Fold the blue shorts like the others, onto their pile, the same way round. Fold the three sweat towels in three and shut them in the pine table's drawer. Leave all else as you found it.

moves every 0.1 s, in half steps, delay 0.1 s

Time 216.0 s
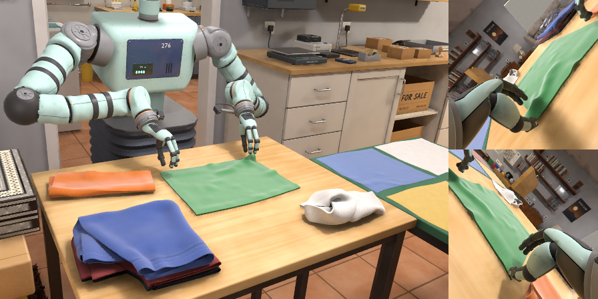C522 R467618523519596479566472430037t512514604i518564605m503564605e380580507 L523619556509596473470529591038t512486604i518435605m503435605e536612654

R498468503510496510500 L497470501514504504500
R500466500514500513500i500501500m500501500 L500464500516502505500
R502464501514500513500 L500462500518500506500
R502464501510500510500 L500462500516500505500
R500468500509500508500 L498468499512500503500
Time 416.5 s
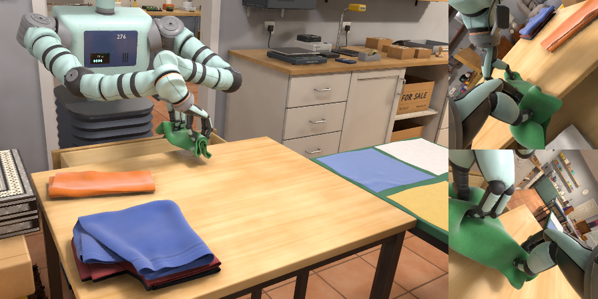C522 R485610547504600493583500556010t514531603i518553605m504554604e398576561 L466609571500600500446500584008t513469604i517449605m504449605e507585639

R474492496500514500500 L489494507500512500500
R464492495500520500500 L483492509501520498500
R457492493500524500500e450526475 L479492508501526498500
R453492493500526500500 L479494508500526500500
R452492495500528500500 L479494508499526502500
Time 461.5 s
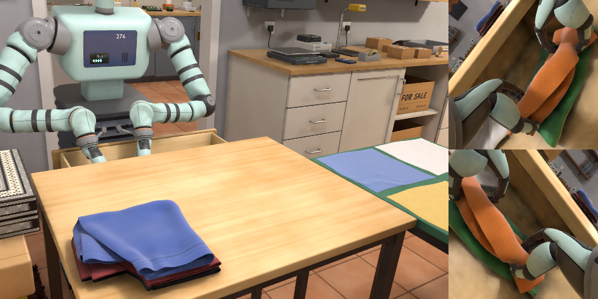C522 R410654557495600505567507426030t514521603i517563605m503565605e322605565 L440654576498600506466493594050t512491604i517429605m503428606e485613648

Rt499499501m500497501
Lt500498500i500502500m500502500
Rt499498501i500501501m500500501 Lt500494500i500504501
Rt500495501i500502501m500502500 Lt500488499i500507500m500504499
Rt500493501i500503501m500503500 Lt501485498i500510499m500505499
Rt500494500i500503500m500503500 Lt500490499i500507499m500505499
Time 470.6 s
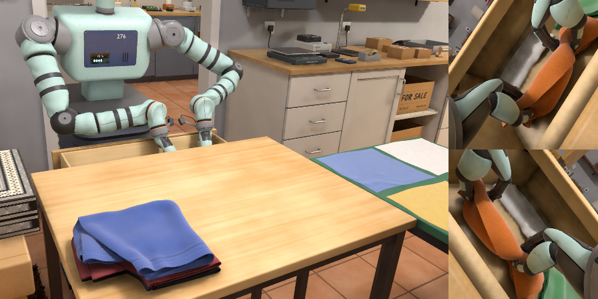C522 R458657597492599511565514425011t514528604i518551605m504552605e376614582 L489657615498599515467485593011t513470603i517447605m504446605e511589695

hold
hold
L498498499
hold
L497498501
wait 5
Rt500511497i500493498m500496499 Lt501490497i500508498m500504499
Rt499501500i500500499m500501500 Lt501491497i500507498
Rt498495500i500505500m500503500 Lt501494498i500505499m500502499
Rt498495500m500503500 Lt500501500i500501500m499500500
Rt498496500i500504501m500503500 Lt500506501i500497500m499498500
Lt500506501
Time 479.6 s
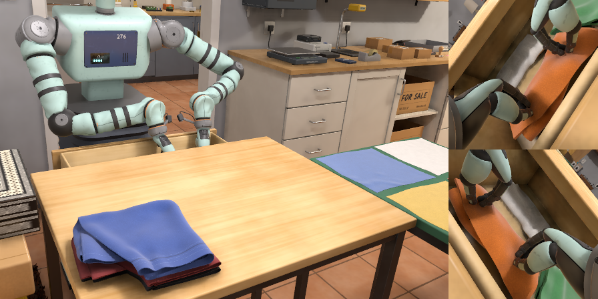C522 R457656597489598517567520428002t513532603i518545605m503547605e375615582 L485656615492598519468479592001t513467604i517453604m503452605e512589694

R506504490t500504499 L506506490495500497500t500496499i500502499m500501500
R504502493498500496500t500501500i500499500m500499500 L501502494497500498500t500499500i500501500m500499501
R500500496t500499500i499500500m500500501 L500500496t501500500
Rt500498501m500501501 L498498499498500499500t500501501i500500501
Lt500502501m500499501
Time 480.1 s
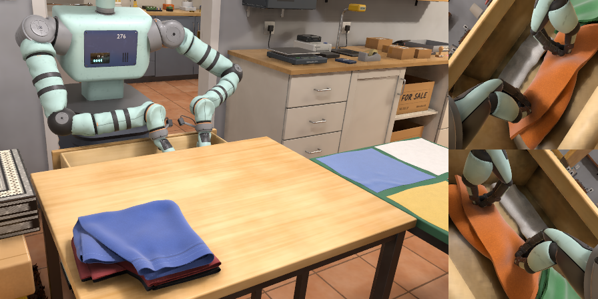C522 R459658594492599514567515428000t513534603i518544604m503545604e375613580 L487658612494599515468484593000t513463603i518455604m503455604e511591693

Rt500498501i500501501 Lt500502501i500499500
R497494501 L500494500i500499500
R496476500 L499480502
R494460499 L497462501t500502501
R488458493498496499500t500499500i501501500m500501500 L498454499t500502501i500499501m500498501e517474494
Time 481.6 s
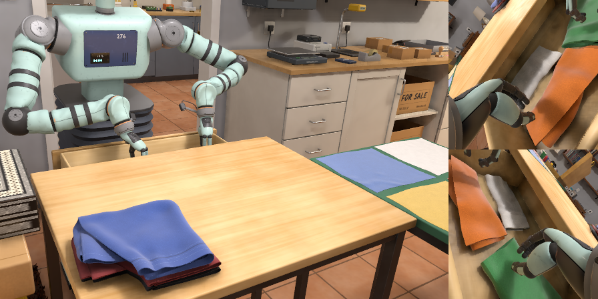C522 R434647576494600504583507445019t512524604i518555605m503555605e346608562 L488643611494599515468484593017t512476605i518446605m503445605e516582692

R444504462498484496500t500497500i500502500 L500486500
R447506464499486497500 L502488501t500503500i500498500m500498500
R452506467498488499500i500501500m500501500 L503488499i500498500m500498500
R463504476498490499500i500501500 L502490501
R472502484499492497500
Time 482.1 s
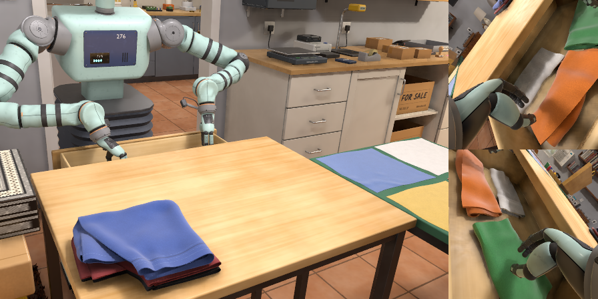C522 R419649565496600502590504456025t512521604i518558605m503558605e328598556 L489639611495599515468484593024t512479604i518442605m503442605e517579692

R485500491 L501496503
hold
hold
hold
hold
R512494507500504500500t501499500m500501500
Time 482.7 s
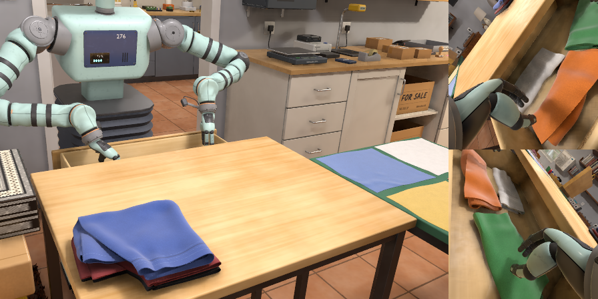C522 R416650563497600501591503459026t512520604i518559605m503559605e323596555 L489639611494599515468484593026t512480604i518441605m503441605e517579692

R527490514500508500500t501503500i500498500m500499500
R540486519498512499500t500501500i500499500
R548484521498514499500t500503500i500499500m500499500
R552486522498514499500t501507499i500495499m500498500
R554488523499514497500t500502500i500497500m500497500e562528513
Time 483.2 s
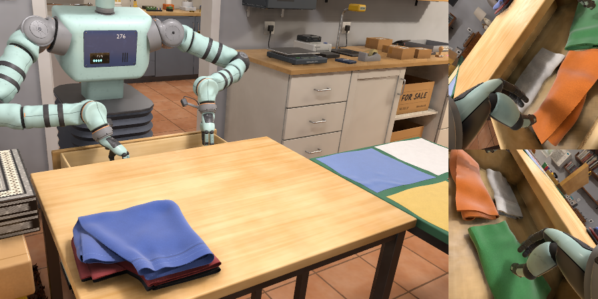C522 R424647566498600501588503452023t513522604i518558605m503558605e333601557 L489639611495599515468484593026t512480604i518441605m503441605e517579692

R551490523499514497500t500502500m500499500e563524516
R552494522499516497500t499498501i500501501m500499501e562524521
R553496520498516496500t500499500i499500500m501500500
R552496519497514498500t500505499i500496499m500497499
R553496520498512499500t500499500i500499500m500499500
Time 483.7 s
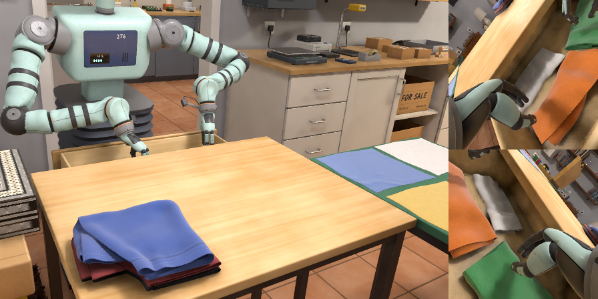C522 R439646572500600501580501440019t513524604i518555605m503556605e350608563 L489639611494599515468484593026t512480604i518441605m503441605e517579692

R556500519499512497500t500504500i500497500m500498500
R557504518498512496500t500499501i500500501
R557508518498512496500i500499500m500499500e562500525
R557512518498512496500t500506499i500496499m500497500e560496524
R553514517498512496500t500502500i500497500m500497500e556496526
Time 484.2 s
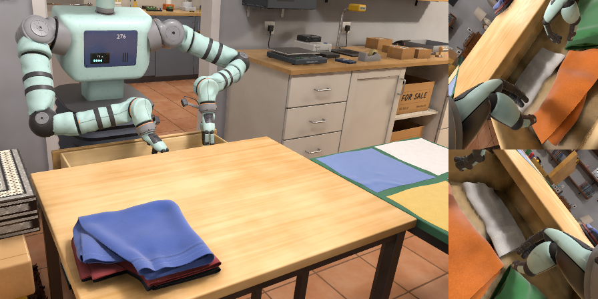C522 R455648577501600499572499431014t513526604i518553605m504553605e367611571 L490639611494599515468484593026t512480604i518441605m503441605e517579692

R546516516497510498500t500503499i500497499m500499499
R538520514497510498500t500499500i500500501m500499500
R529528510498508496500t500503499i500498499m500499500
R521532508498506496500t501508498i500495499m500497500
R513528505499504497500t500499501i500501500m500499500
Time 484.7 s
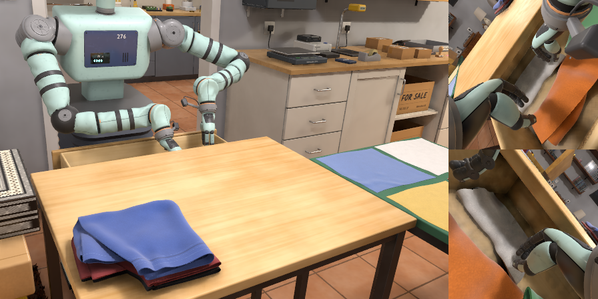C522 R468654581502600497565496424008t513530604i518549605m504551605e379611578 L490639611494599515468484593026t512480604i518441605m503441605e517579692

R507522504499502497500t500499500i500499500
R502512501t499495502i500503501
Ri500502501
Ri500503501m500501501
Rt500499500i500503501
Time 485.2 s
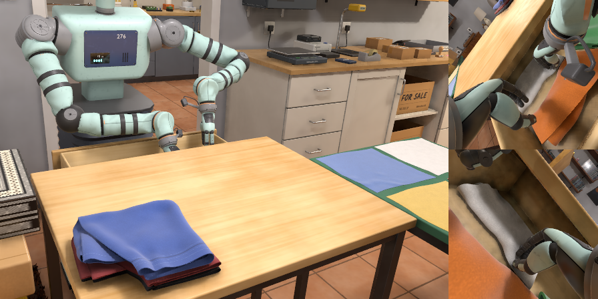C522 R470659581503600496563495423007t513529605i517548605m504549605e382611581 L489639611494599515468484593026t512480604i518441605m503441605e517579692

Ri500503501
R499498497498500499500i500504501m500501501
R502498492
R504498489498496496500m500502501
R505498487496494495500i501503500
R506498485495496497500
R506498485495496497500
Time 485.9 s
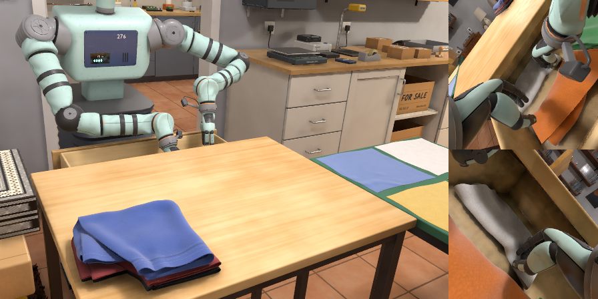C522 R472659579506600494565492424009t513529604i518550605m504550605e382610579 L489639611494599515468484593026t512480604i518441605m503441605e517579692

R507498488496496495500
R505498487496496495500i500501501
R503498490498496496500
R501498494e504490489
Ri499500500
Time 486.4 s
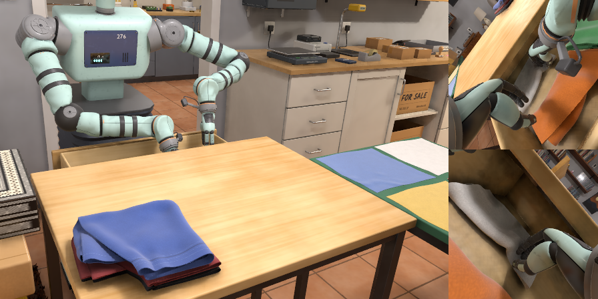C522 R474659576509599490567487427009t513529604i518551606m504550606e382608577 L489639611494599515468484593026t512480604i518441605m503441605e517579692

hold
hold
R496486502502500501500t500499500i500501500m500502500 L498500499
R493474508504500505500t500497500i501503500m499504500 L499504497503498499500t501498500m500501500
R490466513509502508500m500503500 L499510497504496500500t501499500i500501500
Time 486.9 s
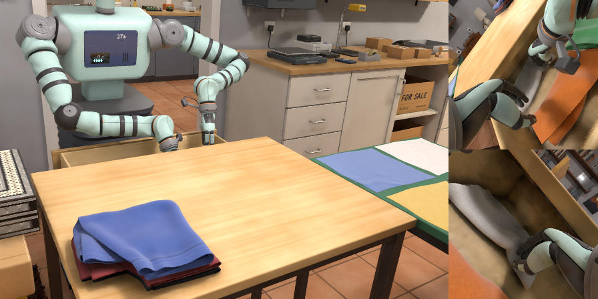C522 R474658575509599491567487427010t513529604i517551606m504551606e382607576 L490639611494599515468484593026t512480604i518441605m503441605e517579692

R488464516511504509500t500497500i500502500 L499512497505496503500m500502500
R485470517513504510500t500497500i500502500m500501500 L499514497505498503500
R484480516513504513500t500497500m500501500 L499514497506498501500i500501500
R484488516516502512500 L499514495508498502500
R483494518521500512500i500501500m500502500 L500516493509498505500t500499500
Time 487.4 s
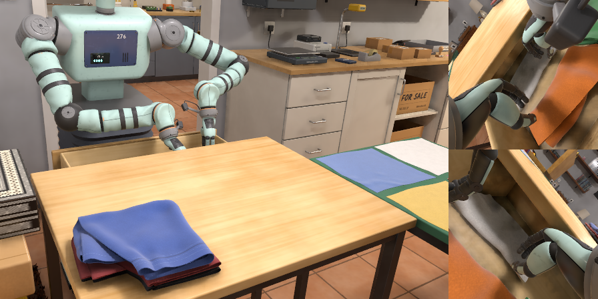C522 R470651579500600501566501425017t512524604i518555606m503554606e382608577 L490644610492598520465479591023t513479604i518442605m503443605e516582689

R481498517522500513500t500499500 L500516496509500505500
R480498518524500514500t500499500i500501500e503500502 L500516496509500505500
R481498517522500513500 L500516496509500505500
R482498515519500511500i500501500 L500514496507500504500
R484498511513500510500 L498510496505500503500
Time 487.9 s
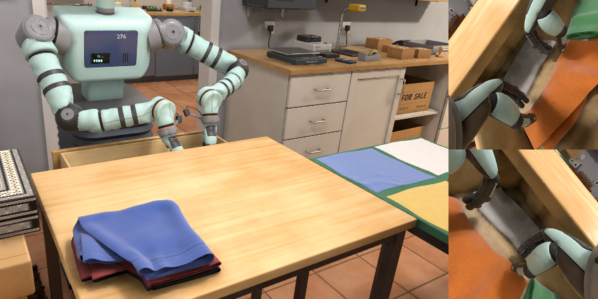C522 R465651585488597522564525427020t512523604i518556606m503556606e382609579 L490649609487595528466469589022t513478604i518443605m503443605e516585685

R489496507510500506500 L497506498503500502500
R492496505
R496496502502500501500
hold
hold
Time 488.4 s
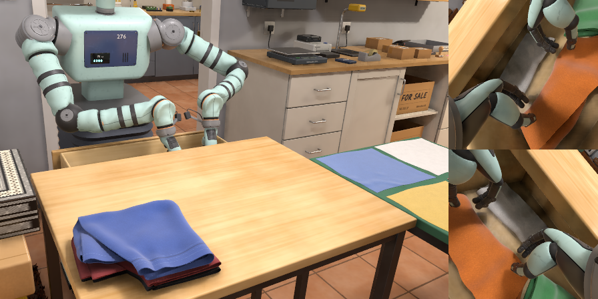C522 R463651587483594530563534430021t512523604i518556606m503556606e382610580 L490651608485594531467466588022t513478604i518443605m503443605e516586683

R498502499498500499500 L500502500
R499508497497500498500 L498508499498500499500
R499512497495500497500 L498512499495500497500
R499514497495500497500 L500514500494500494500
R498516499495500497500 L497516501495500497500
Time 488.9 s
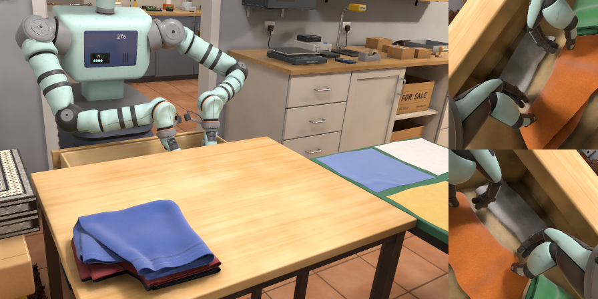C522 R463653586484595528563532429021t512523604i518556606m503556606e382610580 L491653608486595529467468589022t513478604i518443605m503443605e515587684

R497518501495500497500 L497516501495500497500
R496516502495500497500 L496516502495500497500
R495514504 L495514504495500497500
R495510504497500498500 L495510504
R496506502 L496506502498500499500
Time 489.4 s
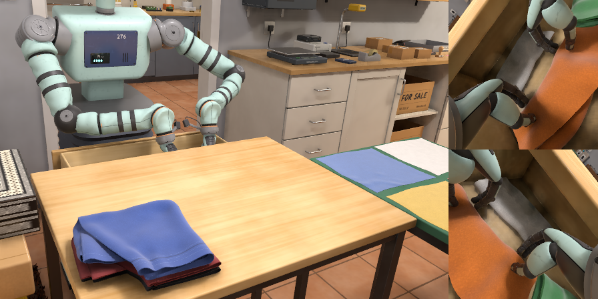C522 R463658586486596523564527428021t512523604i518556606m503556606e380611580 L491658608489596525466473590022t513478604i518443605m503443605e513590686

L499502502t500501500
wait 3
Rt500501501i500498500m500499500 Lt500499500m500501500
Lt500495499i500503499m500502499
Rt500501500i500499500 Lt500499500i500501500m500501500
Lt501495499i500503499m500502499
Lt501491498i500506499m500503499
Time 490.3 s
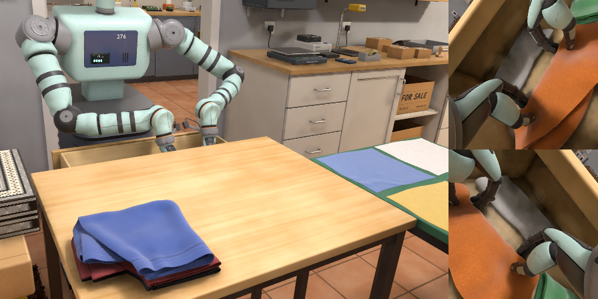C522 R463659586486596522564526428019t512523605i518555606m503555606e380612581 L490659608489596524466474590018t513476604i518445605m503444605e512591686

Lt501489497i500507498m500504499
Rt500504499i500497499m500498499 Lt501490497
Rt501508498i500494499m500497499 Li499504499m500503500
Rt501510497i499493498m500496498
Rt501508498m500497499 Lt500498500i500502500
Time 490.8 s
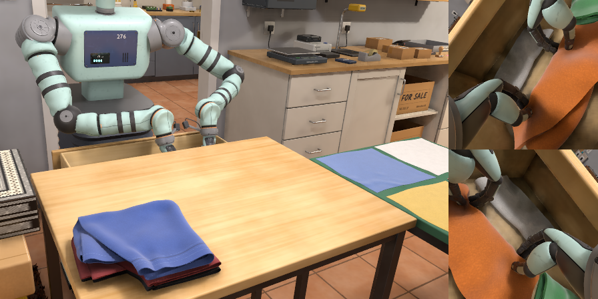C522 R463659586486596522564526428015t513526604i518553605m503554605e380612581 L490659608489596524466474590004t514467602i518451603m503448604e512591686

Rt501508498i500495498m500497499 Lt500495499i500504499m500502499
Rt500507498i500495498
Rt500506498m500498500 Lt501494498i500505499m500503499
Ri500495499
Rm500498500
Rt500506498m500498499 Lt500493498
Ri500494498m500497499 Li500505498m500502500
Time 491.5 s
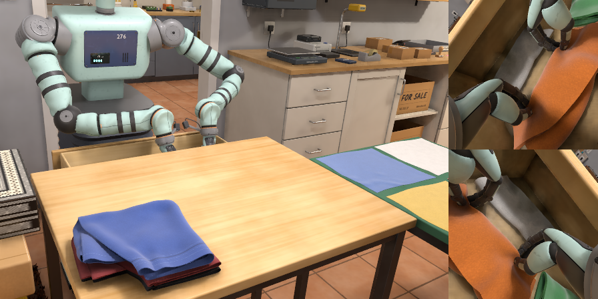C522 R463659586486596522564526428003t514533602i518548604m503549604e380612581 L490659608489596524466474590002t514466603i518451604m503451604e512591686

Rt500507498
Li499506498m500503499
Ri499494498
Lt500493497
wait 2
R496492502m501497499 L496492502
R496484502 L496484502
R498478503 L496478502
R498474503i500493498 L496474502
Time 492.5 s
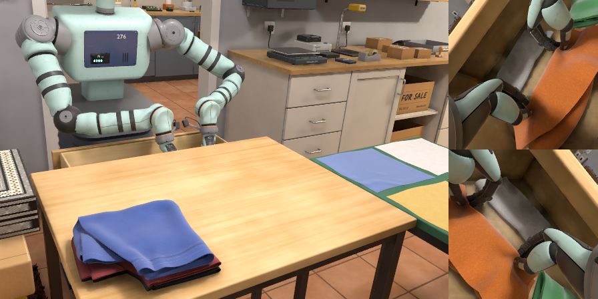C522 R463657587486597522564526427002t514534603i517549604m504549604e380612581 L490658609489596524466474590002t513466602i517451604m503452604e513590687

R496472502 L497472501
R496472502t500508498 L497472501
R496472502t500508497 L499472502
R496472502e503494495 L497472501
R496474502t500508497i500492497m500497499 L497474501
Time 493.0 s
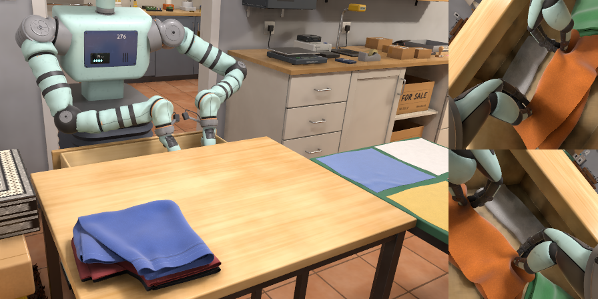C522 R463651587486596522564526428002t514534603i518549605m504549604e380612581 L490651609489597524466474590002t513466602i517451604m503452604e514587687

R498476503 L497476501
R498482503 L499480502
R497486501 L500486500
L497492501
L497494501
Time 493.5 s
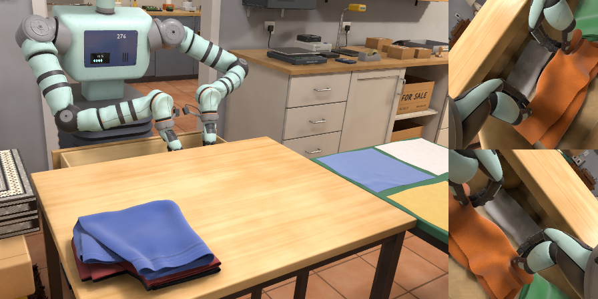C522 R462646588486597522564526428002t514534603i518548605m504549604e381611581 L490646609489597524466474590002t513466602i517451604m503452604e516584687

hold
hold
hold
hold
hold
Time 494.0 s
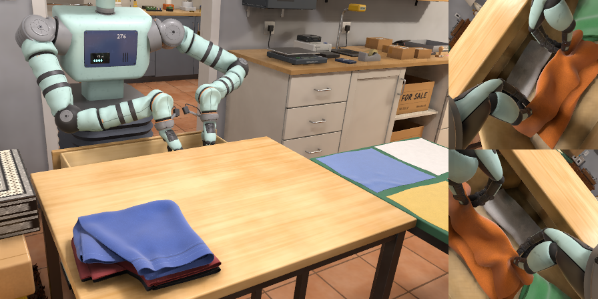C522 R462646588486596522564526428002t514534603i518548605m504549604e381611581 L490646609489596524466474590002t513466602i517451604m503452604e516584687

hold
L497498501
R498500499 L498502499
R499504497 L500506496
R502510497 L501510494
R501514494 L504512493
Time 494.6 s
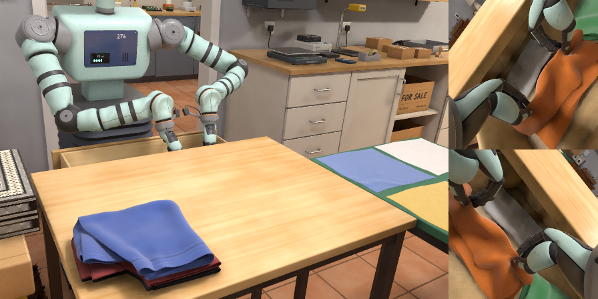C522 R463647587486596522564526428002t514534603i518548605m504549604e381611580 L490648608489596524466474590002t513466602i517451604m503452604e516585686

R502514492 L502514492
R501514494 L502514492
R501514494 L502514492
R501514494 L501514494
R501516494 L501514494
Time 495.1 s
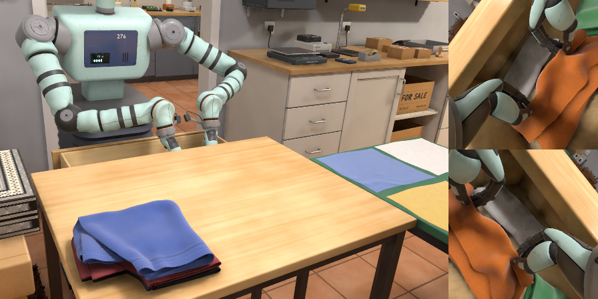C522 R464652585486596522564526428002t514534603i518548605m504548604e381610580 L492652606489596524466474590002t513466602i517451604m503452604e514587685

R500516496499500497500 L503516495
R500514496 L501514494
R500512496 L501512494
R501508498 L500508496
R500506500 L501504498
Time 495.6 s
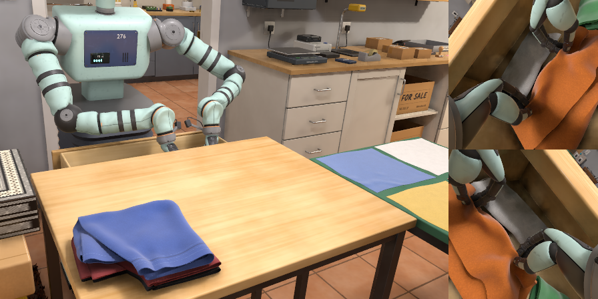C522 R465657584487597522564525427002t514534603i518548605m504548604e381610580 L493657604489596524466474590002t513466602i517451604m503452604e513590683

hold
L497498501i500506498
hold
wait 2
L497496501498500499500
R498496499t499505498i499495498m500498499 Lt501496499i500504499m501501500
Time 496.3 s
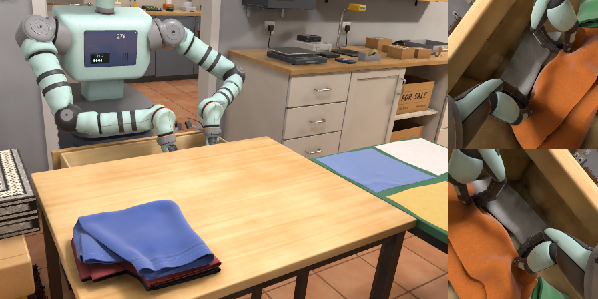C522 R465658584487597522564525427002t514534603i518548605m504548604e381610580 L493658604489597524466474590002t513466602i517451604m503452604e513591683

Rt499498501i499501500m500502501 Lt500503501i500499500m500497501
R497496501498500499500t499492501i499505500m499505501 Lt500508502i501496501m500495501
Rt499492502 L498496499t499508502i501495501m500495501
Rt499490501i500507500m500506500 L498496499498500499500t500509501i501492501m500492501
R498496499t499496500i500503500m500502500 Lt500504501m500496501
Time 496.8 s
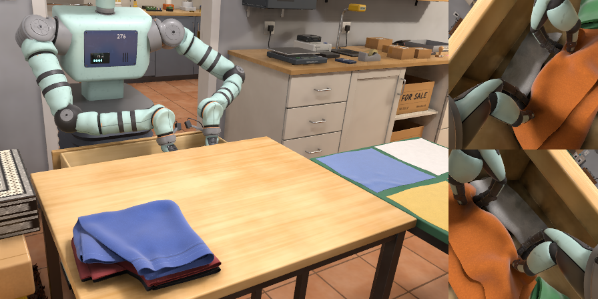C522 R465658584487597521564524427013t513527604i517553605m503553605e381610580 L493657604490597523466475590013t513473604i518447605m503447605e513591683

Rt500494500i500505501m500505500 L499496502t500506500i500494500m500495500
R499496502498500499500 Li499497500
R499496502i500503500
hold
hold
hold
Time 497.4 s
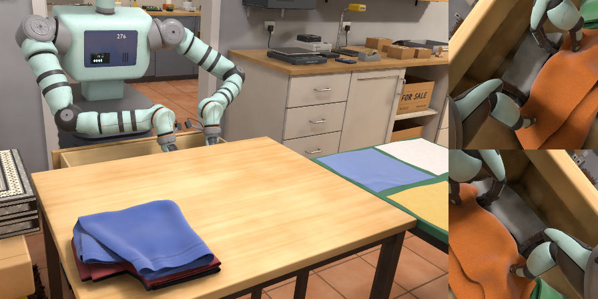C522 R465658583488597521564524427026t513520605i517558605m503559605e381610580 L493657604490597523466475591026t512480605i517441605m503441605e513591684

R498490499498500499500t500499500i500501500m500501500 L498490499497500498500t500501500m500499500
R499484497497500498500t500498500i500502500m500503500 L499484497t500502500i500498500m500498500
R499476497495500497500i500502500 L499478497496500495500m500498500
R499472497495500497500t500498500i500502500e501494491 L499472497494500494500t500502500m500498500
R497468501495500497500e501496491 L500468500493500496500
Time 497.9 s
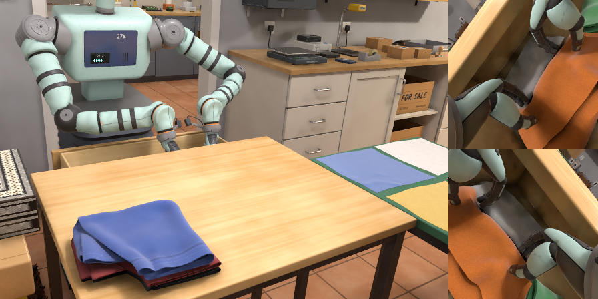C522 R465654583489598518565521427030t513518605i518560605m503561605e381610579 L493654603492598520465479591030t512482604i517439605m503439605e513590684

R495466501495500497500e500498496 L497466501
R491466504495500497500 L496466502497500498500
R488464505495500497500 L495466504495500497500
R485466505 L494466506
R484470507498500499500 L494468506497500498500
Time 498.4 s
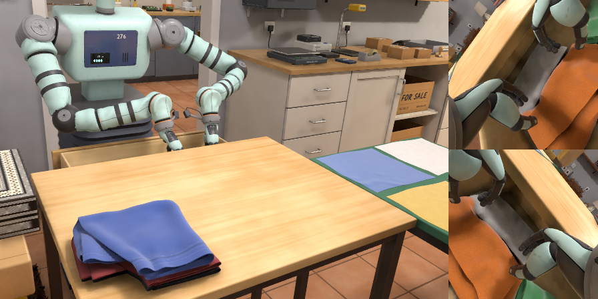C522 R464645583492599514565515426031t513517605i518561605m503562605e380610578 L493646603495599515464484592031t512483604i517439605m503438605e515586686

R487476506498500499500 L495474504
R490480506 L497480505
R493488503498500499500 L498488503
hold
L497496501
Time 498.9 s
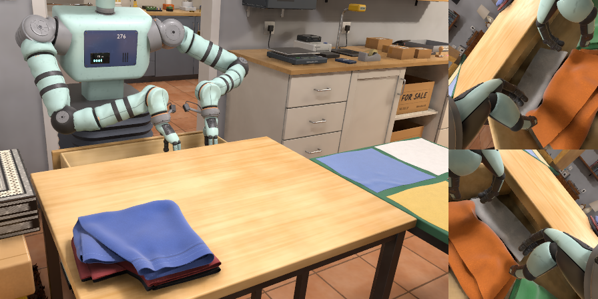C522 R462641584493599512565514425031t513517605i518561605m503562605e378612579 L493641604495599514464485592031t512483604i517439605m503438605e516583688

hold
R497492501 L497494501498500499500i500499500
R491476499497500498500 L497478501497502498500
R481458496495498497500 L497458498497502498500m500499500
R474442489490496497500e490500489 L497440498494504499500
R468432483489496496500e487496483 L498432496492504498500t500501500i500499500
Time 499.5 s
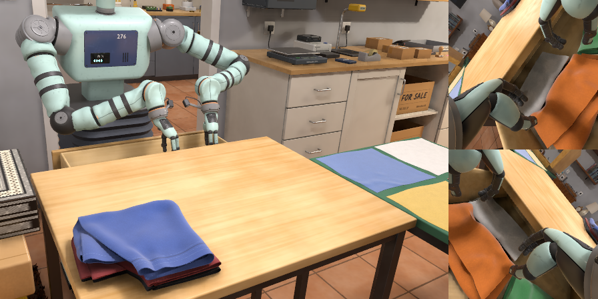C522 R459635583495599509566510426031t513517605i518561605m503562605e377612579 L493635604496599511465488593032t512483604i517438605m503438605e517581688

R461436479488496493500e479488464 L499434495492506498500
R457444474487496490500e468478444 L500440493491506499500t501502500i500499500m500499500
R453452465486494489500e456480444 L499450490489508498500
R450458459487494487500e445484451 L500454488490508497500t500502500i500499500m500498500
R445464451487494487500 L501458487490508497500m500499500
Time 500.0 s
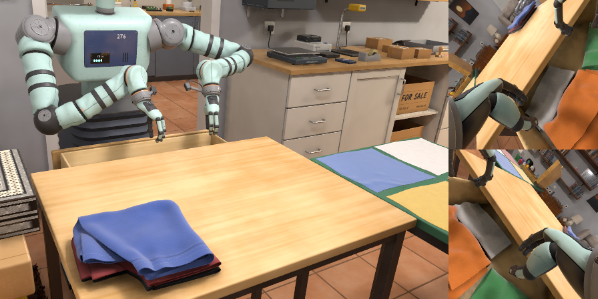C522 R449620575504600497570495429031t513517605i518561605m503562605e369609569 L493620602499600502471497596035t513484604i517437605m503437605e520571690

R441466446487494487500 L500460484490510497500t500502500i500498500m500499500
R441470442487494487500 L500462484490510497500m500499500
R441474442485494486500 L501462482489508498500i500498500m500498500
R441478442486494485500e398460465 L503462483489508498500t500501500m500499500
R440482444486494485500 L504460481490510497500t500501500m500499500
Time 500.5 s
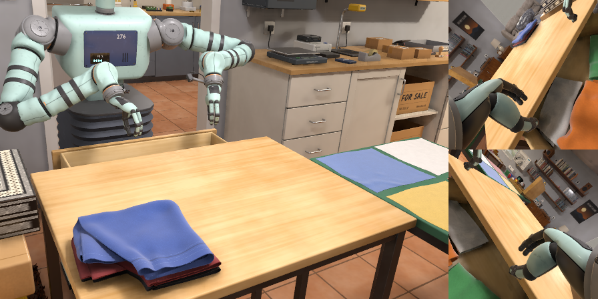C522 R434612559518597484572476435031t513517605i518561605m503562605e347604557 L494610596501600493479507598039t513486604i517435605m503435605e521567690

R440484444486494485500 L504458481492510498500
R442484445485494482500 L507458481491510499500t500502500i500499500m500499500
R442486445485496482500 L510460483491510499500m500499500
R441490446485496482500 L513460482491510499500i500498500m500499500
R446492450487494483500e413450521 L513462482491508499500i500499500m500499500
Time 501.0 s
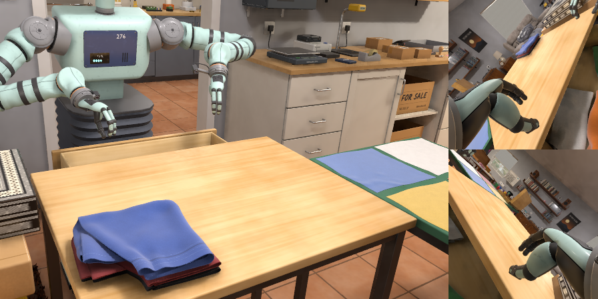C522 R419608543534590473570457443031t513517605i518561605m503562605e318592555 L497599591501599485489515598042t513488604i517434605m503434605e522562689

R452494455488496486500e429456521 L512466484491508499500t500501500i500499500
R463496464491498488500 L510474487494506499500
R475498476493498491500 L507482492496504500500
R487498487496498495500 L502490497
L500494500
